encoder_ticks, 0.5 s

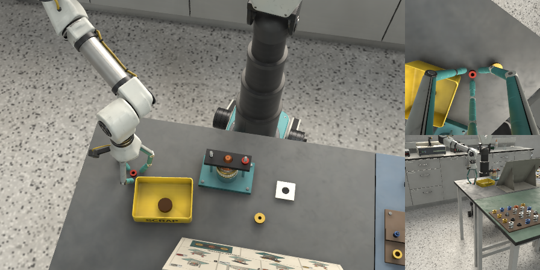R joints 57 57 -94 114 59 -69 -126, 453 -260 792, 0 1 -100, -99 -16 0, 33, tips 0 -23 199, 20 11 199, -20 11 199. Torso joints 467. Base. Camera 937 137 2065, -46 -17 -87, -34 94 -1
2701,2694,974,3340,2719,1262,616,33,0,-23,199,20,11,199,-20,11,199,467,0,0,2048

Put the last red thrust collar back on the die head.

2700,2694,974,3339,2718,1263,616,19,0,-16,199,14,8,199,-14,8,199,466,0,0,2048
